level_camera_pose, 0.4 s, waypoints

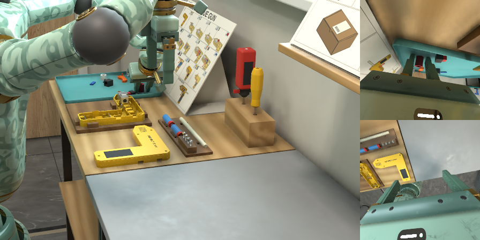R -37 355 1205, 0 100 1, 32 1 -95, 110. L -111 597 1810, -20 76 62, -95 0 -31, 27. Base. Camera 616, 1 36 93, 100 -2 0
R491589551500600501532501405110 L472649702480576562405500469027 B500500500

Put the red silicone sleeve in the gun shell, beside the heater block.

R491589551500600500532500405110 L472648702480577561405500469016
